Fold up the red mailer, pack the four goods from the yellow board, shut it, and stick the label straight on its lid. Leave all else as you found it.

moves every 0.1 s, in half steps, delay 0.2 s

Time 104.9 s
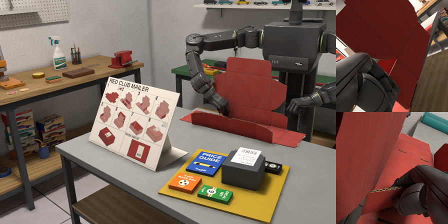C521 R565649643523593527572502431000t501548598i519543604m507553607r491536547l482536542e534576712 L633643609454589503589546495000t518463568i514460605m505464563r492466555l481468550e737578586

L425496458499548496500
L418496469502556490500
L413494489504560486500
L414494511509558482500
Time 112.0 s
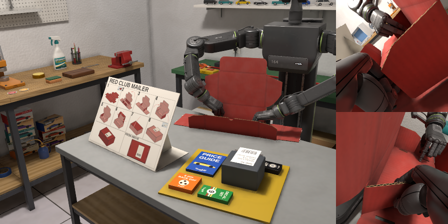C521 R557651641517593531585502448000t500547598i519542604m507551607r491536547l482536542e535578703 L596655605469595510589533469000t518463568i514458605m505464563r492466555l481468550e689579577

hold
hold
Li501507497
R501502502 L504514502
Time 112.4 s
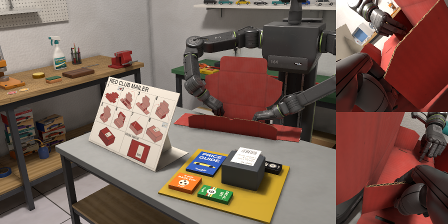C521 R557651641517594530585502448000t500547598i519542604m507551607r491536547l482536542e535578704 L596655604469594510589533470000t518463568i514459605m505464563r492466555l481468550e689579577

R503504503 L503520500i501508497
R501504502502502499500 L500522497500504497500i501506498
R501504502502506499500 L495522491500508497500i501507497
R500502500502510499500 L487522485500512497500
R499502498502514499500t519527480i497486492 L482522478499514498500
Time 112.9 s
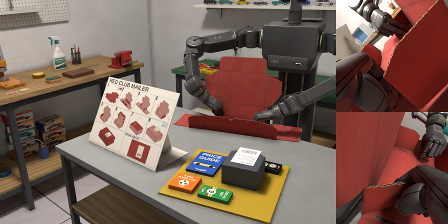C521 R558651642517594530585502447000t499547598i519542604m507551607r491536547l482536542e535578704 L596655604469594510589533469000t518463568i514459605m505464563r492466555l481468550e689580577

R499502498502516499500 L477522469499514498500i501506497
R499502498503518497500 L475522466499516498500i500503499
R499502498503518497500 L475524466499516498500i500499500
R499502498503518497500 L477522469499516498500
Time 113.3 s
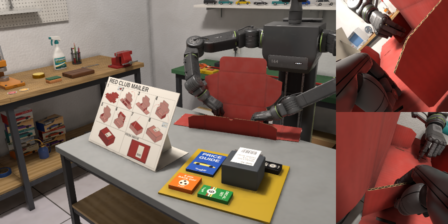C521 R558651641519594529581502442000t499547598i518541604m507550606r491536547l482536542e535578705 L593655603470594513587533462000t518463568i516466602m505464563r492466555l481468550e689584578

R500502497502514499500 L480522472497514500500i499496502
R499502498502512499500 L484522477498512501500i498491505
R500506500e499494506 Li497489506
R500510500 Li498489506
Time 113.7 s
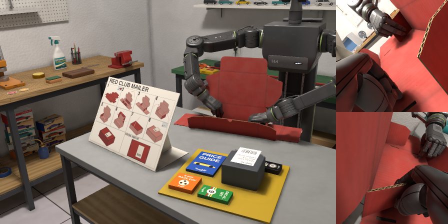C521 R558651641522594527575502434000t499547598i518541603m507550606r491536547l482536542e535578708 L589655599472595516583532455000t518463568i517472598m505464563r492466555l481468550e685589579

R500514500502502499500 L496522493i497484507
R499518498i498488493m497476485 Li497484507
L493522495i496483507
Ri498490494 Li496482507
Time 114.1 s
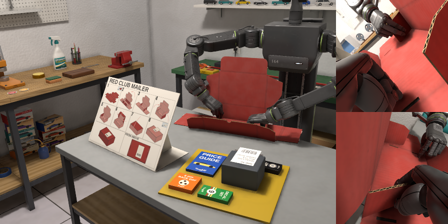C521 R558652641522594527573502432000t499547598i518540603m507550606r491536547l482536542e535577708 L589655597473595517582532452000t518464568i517471600m505464563r492466555l481468550e684590580

Ri498491495 Li496480507
Li496479507
hold
Li495477508
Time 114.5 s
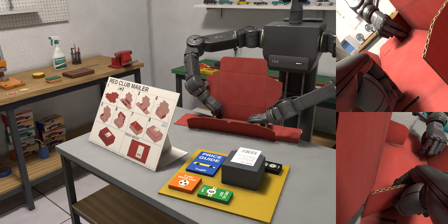C521 R558652641522594527573502432000t499547598i519539602m507550606r491536547l482536542e535578707 L589655597473595517582532452000t518464568i516470600m505464563r492466555l481468550e684590580

L496512501i495475508
L500492510i495474508
L504466520i495474507
L511436530i497485503
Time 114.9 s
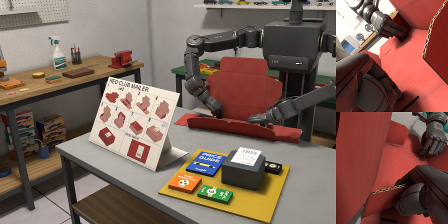C521 R558652641522594527573502431000t499547598i517540603m506550606r491536547l482536542e535578707 L589655597473595517582532452000t518463568i516469600m505464563r492466555l481468550e684590580

Rt519527481i498485491m497477486 L527414530498498501500i501508499
L540410524501490502500i502514498
L555418517503478503500
Ri497487492 L571428511504464505500i501507498
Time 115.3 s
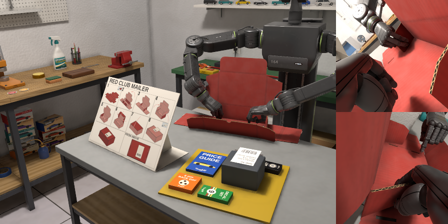C521 R557652641523593527572502431000t499547598i518540603m507550606r491536547l482536542e534578708 L591645601472595515582532452000t518463568i513449607m505464563r492466555l481468550e687581577

L585442513505458506500
L594458516506460508500
L592480523508472506500
L583504532509486505500i500501500e570492507
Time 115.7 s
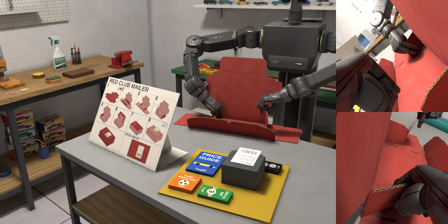C521 R558652641523593527573502431000t499547598i519539603m507550606r491536547l482536542e535578708 L601635603467594511588535467000t518463568i514459605m505464563r492466555l481468550e698564576

R500508503 L565530532e555532504
R500502503 L537552524e533554499
R498500504 L512560511503504500500e510566497
L490548503500508500500e493558495
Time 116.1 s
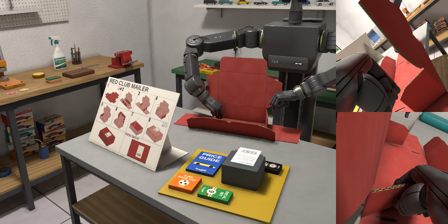C521 R558652641523594527573502431000t499547598i519539603m507550606r491536547l482536542e535578708 L616634608462592511590540480000t518463568i514460605m505464563r492466555l481468550e710560577

L477530503500512500500e486548499
R501502504 L470514504500514500500
L464506504500516500500
L463504502500516500500
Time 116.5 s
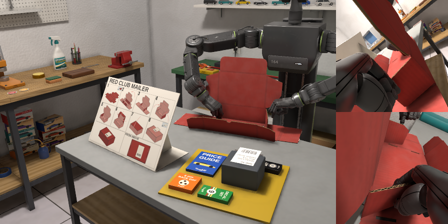C521 R557652641523594527573502431000t499547598i519539603m507550606r491536547l482536542e534577708 L615642608463592514589540476000t518463568i514460604m505464563r492466555l481468550e710569577

R501506502 L468502503500514500500
R501512502 L481500502
R503516503 Li500499500
R501518504t520528480
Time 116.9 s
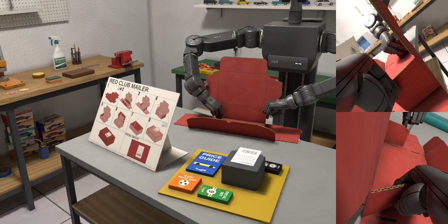C521 R557652641523594527573502431000t499547598i519539603m507550606r491536547l482536542e534577708 L609643609464592517586540468000t518463568i515460604m505464563r492466555l481468550e707575576

R501518504 L510496500500496500500
Rt519527481 L527490496500488500500
L537472495500482500500i500499501
L533446496500480500500
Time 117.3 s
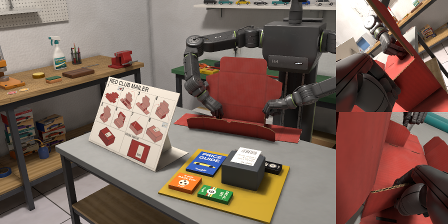C521 R558652641523594527573502431000t499547598i519539602m507549606r491536547l482536542e535578708 L609643609464592517586540468000t518463568i515461604m505464563r492466555l481468550e706576576

L523432484499478498500
L514434460496472495500
L507448432495466491500e491394515
L502464405494460489500e478404518
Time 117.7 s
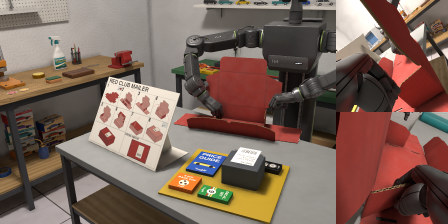C521 R558652641523594527573502431000t499547598i518539602m507549606r491536547l482536542e535578708 L614636608462592513589540477000t518463568i515461604m505464563r492466555l481468550e710564577

L500478409494466489500e479426515
L498488437494476492500e485454510
Le491478505
L498498491
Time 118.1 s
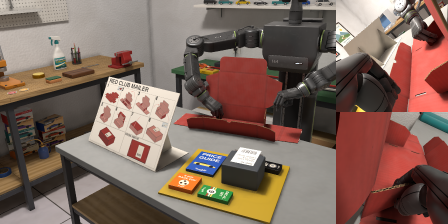C521 R558652641523594526573502431000t499547598i518539602m507549606r491536547l482536542e535578708 L616628593465594502594535496000t518463568i515460604m505464563r492466555l481468550e708549579

hold
hold
hold
L498500501e510514497
Le522530495
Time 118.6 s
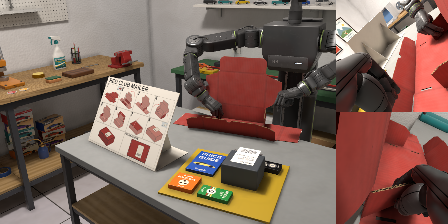C521 R558652641523594526573502431000t499547598i518539602m507549606r491536547l482536542e535578708 L616628590466594500594534499000t518463568i515460604m505464563r492466555l481468550e707546580

Le533542493
Le532544495
Le530544496
Le529544497
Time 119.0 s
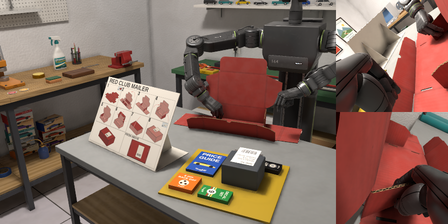C521 R558652641523594526573502431000t499547598i518539602m507549606r491536547l482536542e535578708 L616628591467594500594533499000t518463568i515460604m505464563r492466555l481468550e710550579

Le527548498
Le526550500
Le531554500
Le528562503
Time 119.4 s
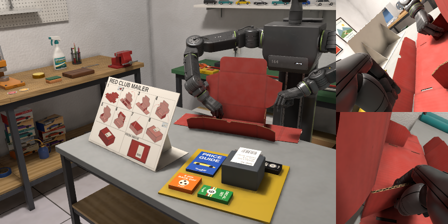C521 R558652641523594526573502431000t499547598i518539602m507549606r491536547l482536542e535578708 L616628591467594500594533499000t518463568i515460604m505464563r492466555l481468550e715557578

Le531566503
Le530576509
L498500501e530582511
Le527592517
